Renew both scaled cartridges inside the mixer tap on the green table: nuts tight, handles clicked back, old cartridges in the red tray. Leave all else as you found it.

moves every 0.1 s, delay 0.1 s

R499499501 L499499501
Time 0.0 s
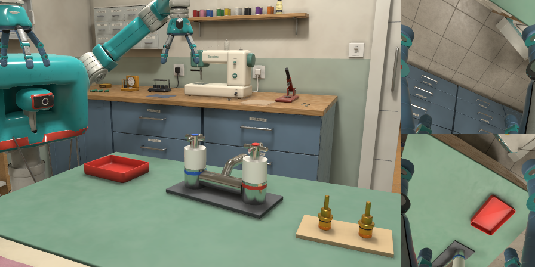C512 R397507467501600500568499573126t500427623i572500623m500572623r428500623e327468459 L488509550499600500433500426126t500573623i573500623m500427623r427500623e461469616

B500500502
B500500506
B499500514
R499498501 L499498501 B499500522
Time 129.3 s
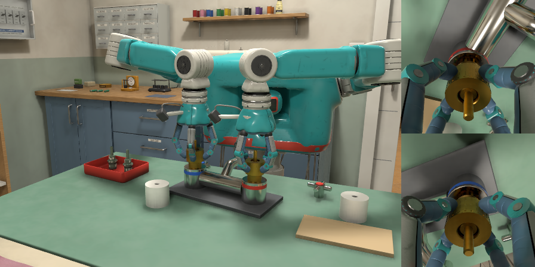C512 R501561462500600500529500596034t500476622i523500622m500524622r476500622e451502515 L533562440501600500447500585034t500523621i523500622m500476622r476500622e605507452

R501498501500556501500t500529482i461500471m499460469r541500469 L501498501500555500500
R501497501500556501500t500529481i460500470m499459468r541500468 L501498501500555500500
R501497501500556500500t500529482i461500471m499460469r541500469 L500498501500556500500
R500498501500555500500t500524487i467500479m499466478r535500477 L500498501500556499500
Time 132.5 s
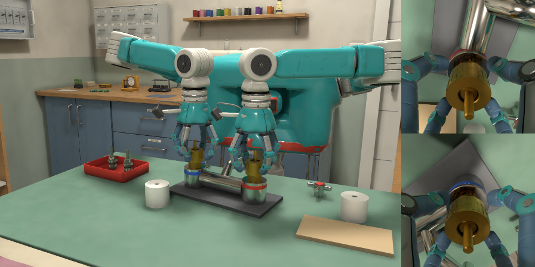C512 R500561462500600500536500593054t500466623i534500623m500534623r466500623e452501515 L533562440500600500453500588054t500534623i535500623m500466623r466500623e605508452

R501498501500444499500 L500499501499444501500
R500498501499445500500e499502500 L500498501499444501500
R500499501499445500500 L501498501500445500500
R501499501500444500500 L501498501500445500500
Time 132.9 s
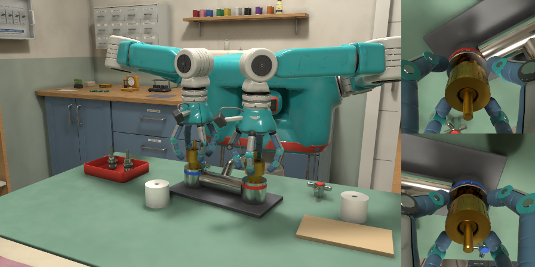C512 R501560462500600500455500589054t500466623i534500623m500534623r466500623e451503515 L534562440500600500403500524054t500534623i535500623m500466623r466500623e605506452

R500499501500444500500 L500499501500445500500
R500498500500445500500 L500499500499445500500e500493502
R501498501500445500500 L500498501499444500500
R501499501500444499500 L500497501500444501500
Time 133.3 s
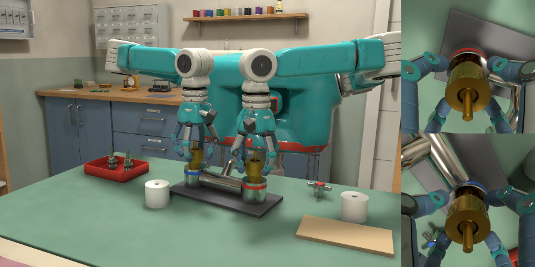C512 R501561462500600500403500526054t500466623i534500623m500534623r466500623e451506514 L533562440501600500417501444054t500534623i535500623m500466623r466500623e604504453

R500499501500445499500 L501498501500445501500
R500499500500444500500 L501499501500444500500
R501498501500444500500 L500499501500444500500
R501498501500445500500 L500498501499445500500
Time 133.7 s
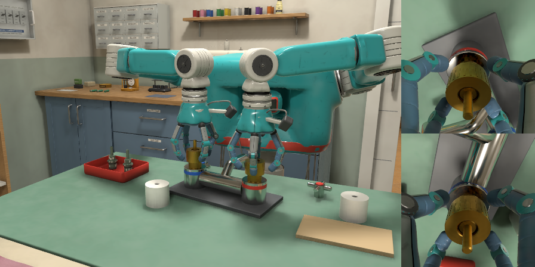C512 R501561462500600500416500445054t500466623i534500623m500534623r466500623e450508514 L534562440500600500486500401054t500534623i535500623m500466623r466500623e605501454

R500498501499444500500 L500498501499444500500e497491503
R500499501500444500500 L500498501500444501500
R500499501500444500500 L500498501500444501500
R501499501500447500500e500500500 L501499500500447500500
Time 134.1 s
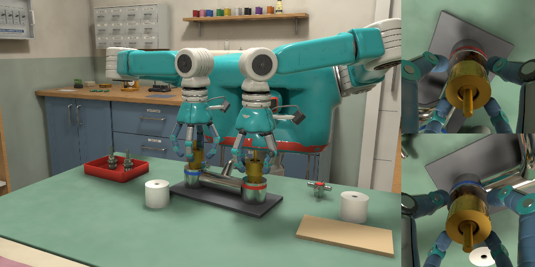C512 R501561462500600500485500401054t500466623i534500623m500534623r466500623e450510514 L533562440500600500565500424054t500534623i535500623m500466623r466500623e604498455

R500498501500450500500 L500499501500451500500
R500498501500463500500 L500499501500464500500
R500499501500483500500 L501499501500482500500
R500498500500496500500 L500498501
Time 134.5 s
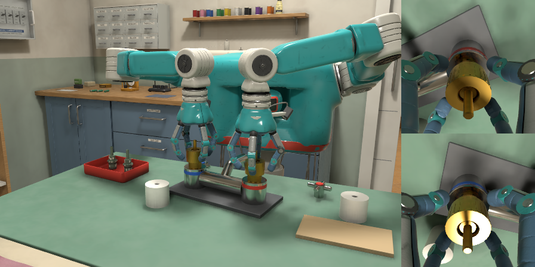C512 R501561462500600500546500411054t500466623i534500623m500534623r466500623e450511514 L534562440501600500597500476054t500534623i535500623m500466623r466500623e603495456

hold
R501498501
hold
R501499501
R501500501 L501500500
hold
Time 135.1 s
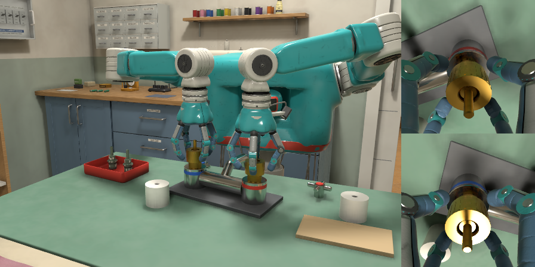C512 R501561462500600500546500411054t500466623i534500623m500534623r466500623e450511514 L533562440500600500597500477054t500534623i535500623m500466623r466500623e603495456

hold
hold
R501499501500498500500t500504500i497500500m500496500r504500500 L500498501500498500500t500495500i495500500m500504500r503500501
R501499501500497500500t500512500i489500500m500488500r512500500 L500498501500497500500t500488500i487500500m500512500r511500501
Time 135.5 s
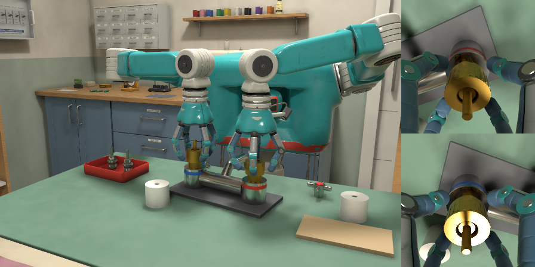C512 R501561462500600500546500411054t500466623i534500623m500534623r466500623e450511514 L534562440500600500597500477054t500534623i535500623m500466623r466500623e603495456

Rm500488500r512500500 Lt500489500m500512500r512500500
R500498501500502500500t500504499i496500499m500495499r505500499 L500499501500502500500t500495499i492500498m500508498r507500498
R500499500500509500500t500514493i482500492m500481491r521500490 L500499501500509500500t500485493i479500490m500521490r520500490
R500500500500518500500t500526485i467500479m500465477r536500476 L500500501500518500500t500479488i471500483m500528483r528500484
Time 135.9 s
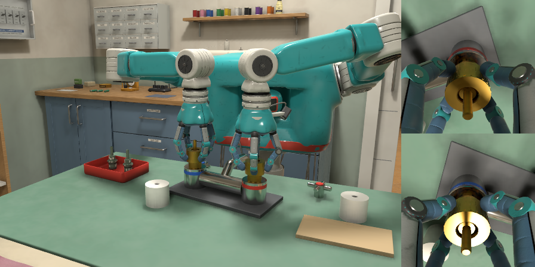C512 R501561462500600500547500412039t500474624i525500623m500526624r473500624e450511514 L534562440501600500598500478038t500526624i526500624m500474624r475500624e603495456

R501499501500533500500t500529482i464500475m500462473r539500472 L500500501500534500500m500527485r526500486
R501499501500548500500t500523487i471500483m500470482r532500481 L500499501500548500500t500477487i468500480m500531481r530500482
R501498501499555500500 L501498501500554500500t500472483i463500474m500536475r536500476
R501498501500556500500t500525485i468500480m500466478r535500477 L501498501500555500500t500469480i459500469m500540470r539500471
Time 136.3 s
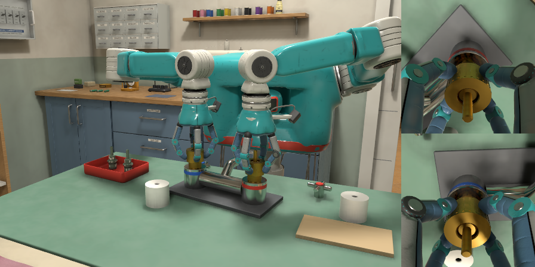C512 R501562462500600500502500400034t500476622i523500621m500524622r475500622e450511514 L534563440501600500577500436035t500524622i524500622m500476622r476500622e603498455

R501498501500555500500t500528482i464500475m500462473r539500472 L500498501500556500500t500474485i465500477m500535477r534500478
R501498501500555501500t500531479i461500470m500459468r542500467 L500498501500556500500t500477487i468500480m500532481r530500482
R501498501500556501500r541500468 L501498501500556500500
R501498501500556500500i461500471e501492501 L501498501500556500500t500475486i466500478m500534478r532500480
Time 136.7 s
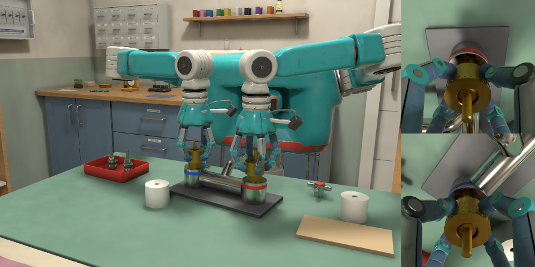C512 R501562462500600500427500431034t500477622i523500621m500524622r476500622e450509514 L533563440500600500504500400034t500524622i524500622m500476622r476500622e604501454

R501498501500556500500 L500498501500556500500t500477487i468500480m500532480r530500482
R501498502500556500500 L501498501500555500500e499503499
R501498502500556500500 L501498500500556500500
R501498502500556501500 L500498500500556500500
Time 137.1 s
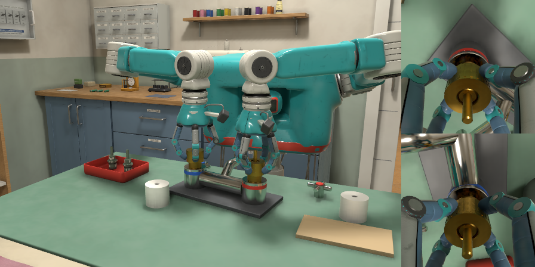C512 R501562462501600500400501508034t500477622i523500621m500524622r476500622e450507514 L534563440500600501429501430034t500524622i524500622m500476622r476500622e605503453

R501498502500556501500 L500498500500556500500t500475486i466501478m500534478r532501480
R501498502500556500500 L500498500500556500500t500472483i462501473m500537473r536501475
R502498502500555500500 L501498500499555500500t500470480i459501469m500540469r539501471
R502497501501555500500 L500498500499555500500t500469479i458501467m500542467r541501469
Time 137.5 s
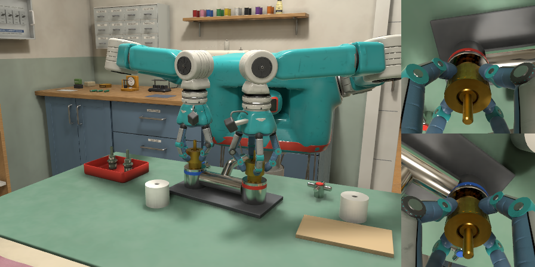C512 R500562462500600500440501580034t500477622i523500621m500524622r476500622e451505514 L534563440500600501400500507034t500524622i524500622m500476622r476500622e605506453

R502497501500556500500 L500498500500556500500
R502497501500556500500 L500497500500556500500
R502497501500555500500 L500497500500556500500
R502497501500555500500 L500497500500556500500
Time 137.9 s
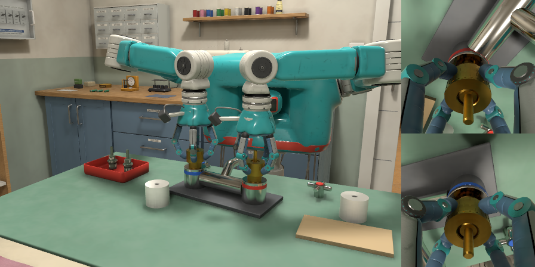C512 R500562462500600500519500598034t500477622i523500621m500524622r476500622e451503515 L534563440500600500438500579034t500523622i524500622m500476622r476500622e605508452

R502497501500556500500 L500497500500555500500
R502497501500556500500 L500497500500555500500
R502497501500555500500e504491500 L500497501500556500500
R501497501500555500500 L500497501500555500500
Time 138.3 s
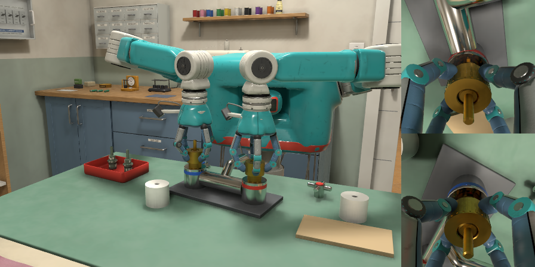C512 R501562462500600500586500552034t500477622i523500621m500524622r476500622e452500515 L534563440500600501517499599034t500523622i524500622m500476622r476500622e605510452

R501497501500552500500 L500497501500552500500
R501497500500545500500 L500497501500545500500t500473484i463501475m500537475r535501477
R501497500500527500500 L500497501499527500500t500476486i466501478m500534478r532501480
R501497501500510500500 L500497501499510500500t500476487i467501479m500533479r531501481
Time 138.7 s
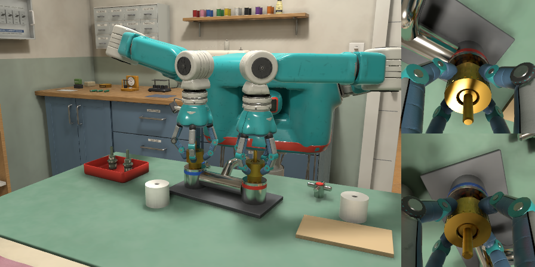C512 R501562462500600500598500478034t500477622i523500621m500524622r476500622e453497515 L534563440500600501580500560034t500524622i524500622m500476622r476500622e605511452

Lt500477487i468501480m500532480r530501482
Lt500475486i466501478m500534478r532501480
Rt500524486i468499481m500467479r534499478 Lt500479490i471501484m500529484r527501486
R501497501500501500500t500509496i488500495m500487495r513500495 L500497501500501500500t500493497i489500496m500511496r510500496
Rt500499500i501500500m500501500r499500500 Lt500501500i501500500m500499500r499500500
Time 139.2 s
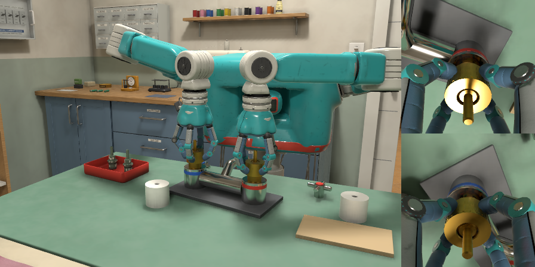C512 R501562462500600500595500470034t500476622i523500621m500524622r476500622e453496515 L534563440500600500585500552034t500524622i524500622m500476622r476500622e605511452

R501497500500493500500t500498500i502500500m500502500r498500500 L500498501500493500500t500502500i502500500m500498500r498500500
R501498500500482500500t500498500i502500500m500503500r498500500 L500498501500482500500t500502500i503500500m500497500r498500500
R500498501500466500500t500497500i503500500m500503500r497500500 L501498501500466500500t500503500i503500500m500496500r497500500
R500499501500452500500t500494500i506500500m500506500r494500500 L501499501500452500500t500507500i507500500m500493500r493500500e499494500
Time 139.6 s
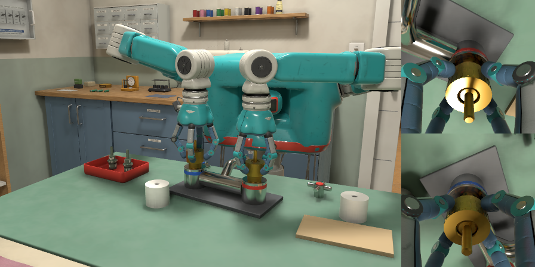C512 R501561462500600500598500481041t500472622i526500622m500526622r473500622e453497515 L533563440500600500579500562040t500527622i527500623m500474623r473500623e605511452

R500499501500446500500t500494501i507500501m500506501 L500499500500446500500
R500499501500445500500m500505501r496500501e499505499 L500498501499445500500
R501499501500445499500 L501498501499445500500m500498500
R501499501500444499500 L501499501500445501500
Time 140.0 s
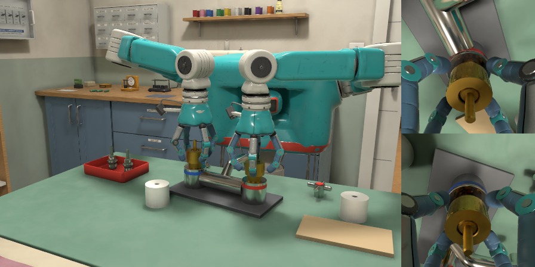C512 R501561462500600500584500555053t500466623i533500622m500532623r467500623e452500515 L533563440501600500513500599053t500534623i533500623m500467623r467500623e605508452

R500498500500444500500m500501500r499500500 L500499500500445501500t500500501
R500498500500445500500 L500499501500444500500
R501499501499445500500m500501500 L501498501500444500500m500499500
R500499502499444500500 L501498501499444501500r499500501
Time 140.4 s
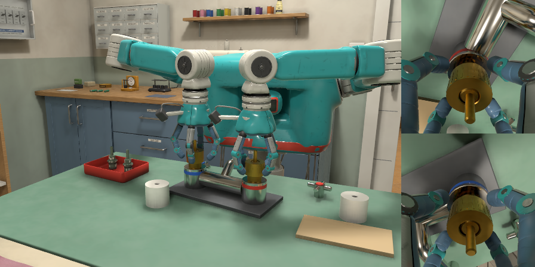C512 R501561462500600501516499599054t500466623i534500623m500534623r466500623e452503514 L533563440500600501435500576054t500534623i534500623m500467623r466500623e605507452

R500499501500444500500 L501498501499444500500
R500498500500444499500 L500498501500445500500
R501498501500445499500 L499498501500445501500
R501498501500444500500e500501500 L500499501499444501500
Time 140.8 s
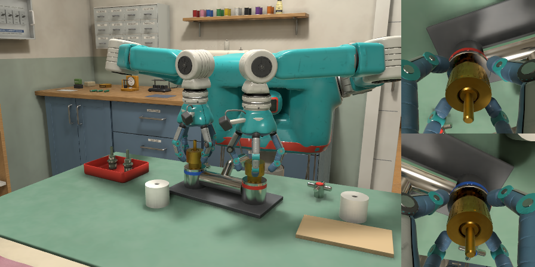C512 R501561462500600500437500578055t500466623i534500623m500534623r466500623e451506514 L534563440501600500400500504055t500534623i534500623m500466623r465500623e605506453

R501499501500444500500 L501499501499444500500
R500498501500444500500 L501498501500444500500e499492502
R500499501500445500500 L500498500500444500500
R501499501499445500500 L500498500500445500500
